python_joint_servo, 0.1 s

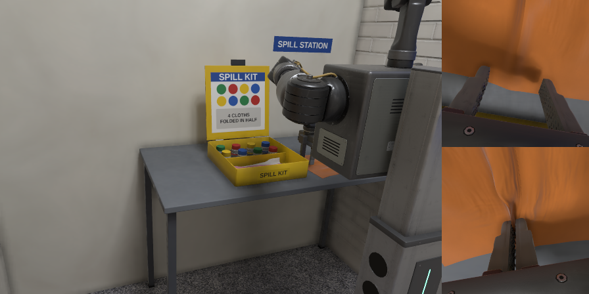R joints 95 33 -118 100 -64 -1 63, 518 -268 814, 1 0 -100, 100 4 1, 4. L joints 96 -17 -120 69 -61 16 91, 510 -78 830, 0 0 -100, -100 -4 0, 60. Torso joints 703. Base. Camera -639 727 1340, 89 -31 -33, -31 -95 4
right.servo_j([1.653, 0.584, -2.060, 1.741, -1.119, -0.015, 1.095])
right.gripper.move(0.004)
left.servo_j([1.678, -0.298, -2.100, 1.209, -1.073, 0.287, 1.587])
left.gripper.move(0.060)
torso.move(0.703)
base.move(0.000, 0.000, 0.000)

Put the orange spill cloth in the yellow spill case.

right.servo_j([1.646, 0.584, -2.063, 1.736, -1.117, -0.012, 1.092])
left.servo_j([1.644, -0.306, -2.105, 1.170, -1.075, 0.272, 1.562])
